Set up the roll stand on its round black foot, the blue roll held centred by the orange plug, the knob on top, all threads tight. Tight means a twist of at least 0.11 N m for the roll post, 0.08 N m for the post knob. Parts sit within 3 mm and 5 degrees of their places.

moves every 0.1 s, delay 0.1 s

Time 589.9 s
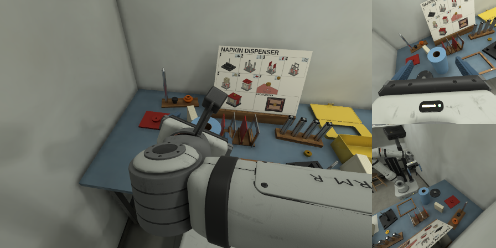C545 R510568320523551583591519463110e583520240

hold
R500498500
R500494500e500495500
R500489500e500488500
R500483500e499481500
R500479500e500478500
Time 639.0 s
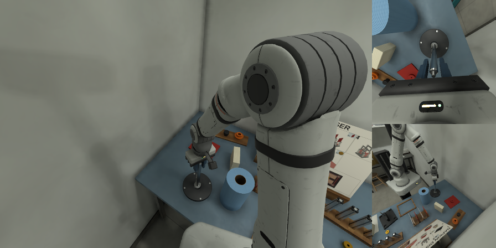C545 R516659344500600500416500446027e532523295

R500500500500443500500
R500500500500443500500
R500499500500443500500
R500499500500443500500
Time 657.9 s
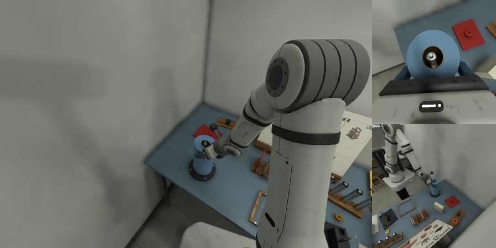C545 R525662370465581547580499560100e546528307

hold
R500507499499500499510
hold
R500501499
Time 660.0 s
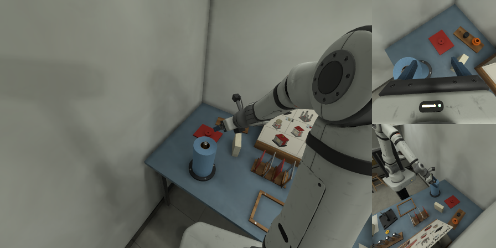C545 R547636387476580555592500539084e552520290

R536499550503511501466
R536498550503510501500
R536499550503510500500
R536499550503510500500
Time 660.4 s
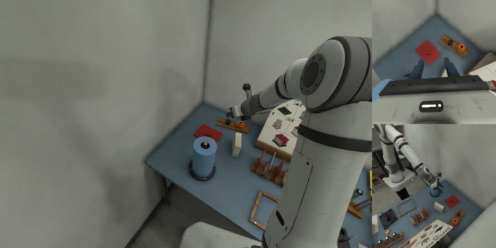C545 R562636407483578560597501526048e557526302

R535499550503509500500
R535500549502509500500
R535503548500508500500
R534510547499508500500
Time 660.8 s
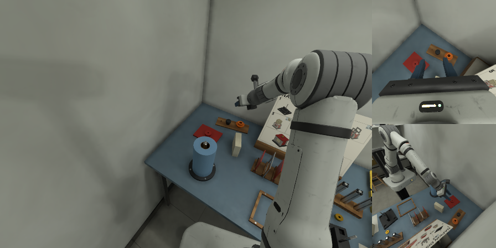C545 R577636427491576564599500513046e562535314

R533520545498508500500
R528533539497507500500
R523543531496506499500
R515552521495505499500
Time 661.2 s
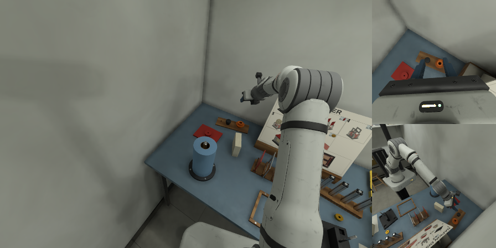C545 R589645444497579561600501504046e568550328

R509557513495504500500
R505559507496503500500
R503557504496502500500
R501548502
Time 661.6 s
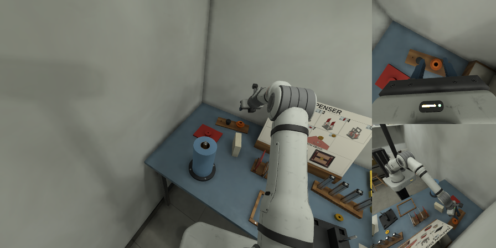C545 R593671449501583555600500498046e571571341

R500537501499501500500
R500522500
R499510499
R499503499
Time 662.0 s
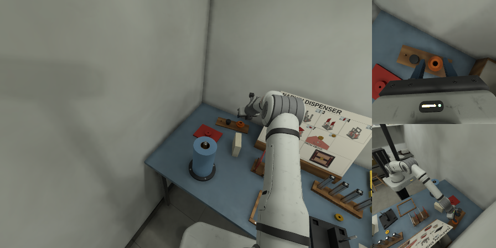C545 R593681449501584554600500497046e572578344

hold
hold
hold
R501506501
R501513502
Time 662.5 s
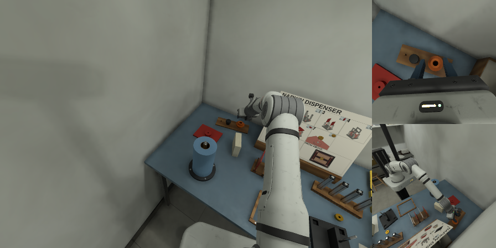C545 R593682450501584555600500497046e572579344

R501522503
R500526503
R500523502500499499500
R500518501
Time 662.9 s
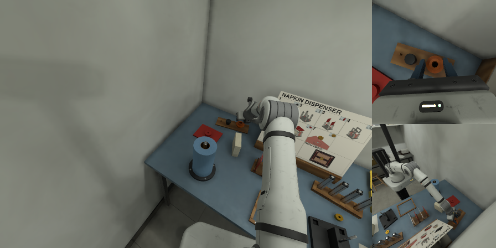C545 R594691450501584554600500497046e573585346

R500511500
R500508500
R500504500
hold
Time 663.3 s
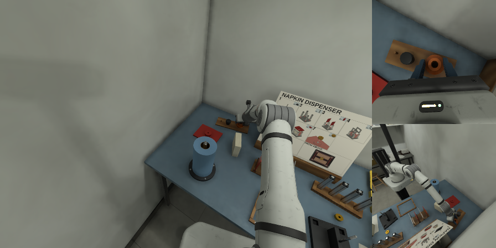C545 R594695451501584554600499498046e573589347

hold
R500500500500500500478
R500500500
hold
hold
